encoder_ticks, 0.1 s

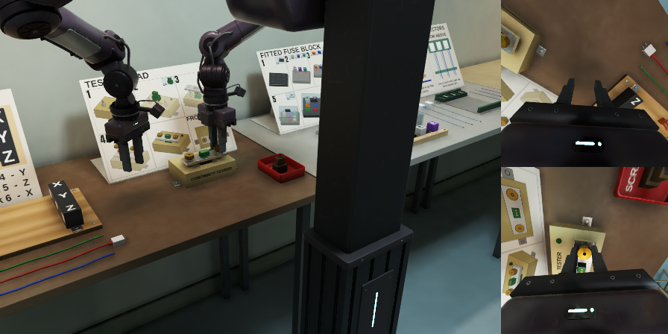R joints 60 7 -103 53 -59 -14 -147, 481 -44 82, 0 0 -100, -98 -22 0, 25. L joints 53 42 -86 81 -63 -23 -24, 444 218 116, 0 -1 -100, -55 84 -1, 38. Torso joints 944. Base. Camera -576 530 602, 75 -49 -44, -55 -84 -1
2735,2128,875,2650,1377,1890,373,25,2649,2523,1064,2974,1334,1787,1778,38,944,0,0,2048

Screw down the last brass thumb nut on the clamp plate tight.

2716,2131,919,2639,1362,1861,497,15,2649,2523,1064,2974,1334,1787,1778,38,944,0,0,2048
